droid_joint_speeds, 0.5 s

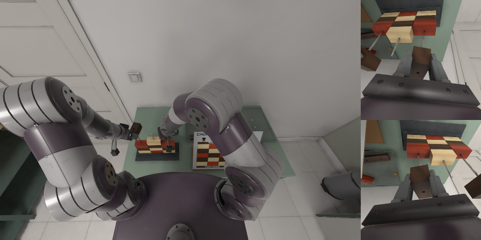R joints -45 17 25 112 -41 11 69, 366 73 312, 31 13 -94, -27 96 5, 40. L joints 26 -1 36 127 87 17 -124, 357 264 319, 38 -13 -91, 24 97 -4, 40. Torso joints 898. Base. Head 0 54. Camera 14 2 944, 58 0 -81, 0 -100 0

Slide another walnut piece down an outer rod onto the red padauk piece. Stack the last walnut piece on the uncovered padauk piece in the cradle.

[0.00, 0.00, 0.00, 0.00, 0.00, 0.00, 0.00, 0.68, 0.00, -0.04, 0.15, -0.09, 0.10, 0.00, -0.10, 0.69, 0.000, 0.000, 0.000, 0.000, 0.00, 0.00]
